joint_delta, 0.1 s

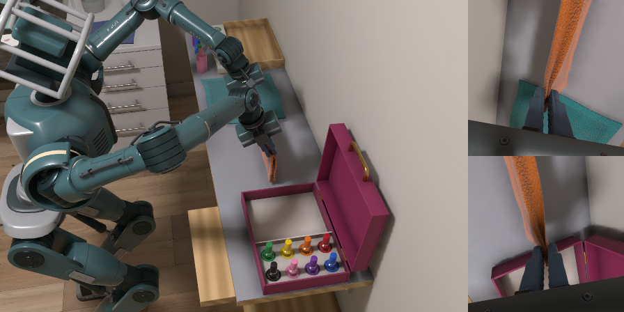R joints 126 21 -125 84 -73 62 -35, 585 -117 935, 38 0 -92, 92 0 38, 8. L joints 125 19 -125 82 -72 63 -35, 588 107 934, 38 0 -93, -93 0 -38, 7. Torso joints 250. Base. Camera 319 -1088 1910, 12 70 -70, 99 -17 -1

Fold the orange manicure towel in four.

R511509489539471474536499 L512507488539472475536499 B500500500
